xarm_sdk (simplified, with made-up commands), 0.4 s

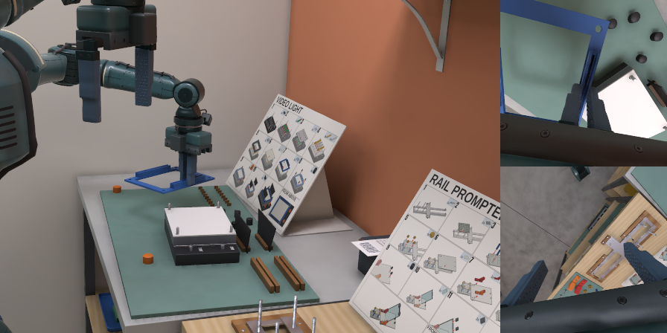R 333 -270 444, 0 0 -100, 43 90 0, 110. L 410 471 119, 0 0 -100, 73 -68 0, 11. Base. Camera 431 -1147 620, 8 96 -28, 100 -7 4
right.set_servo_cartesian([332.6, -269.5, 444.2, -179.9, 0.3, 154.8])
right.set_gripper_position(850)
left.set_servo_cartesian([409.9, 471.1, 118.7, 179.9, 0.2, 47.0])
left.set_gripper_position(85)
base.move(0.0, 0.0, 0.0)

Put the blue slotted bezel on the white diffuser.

right.set_servo_cartesian([332.7, -269.6, 444.1, -179.9, 0.2, 154.8])
left.set_servo_cartesian([456.2, 408.9, 130.0, 179.8, 0.0, 71.3])
left.set_gripper_position(1)
base.move(-0.1, 0.0, 0.0)
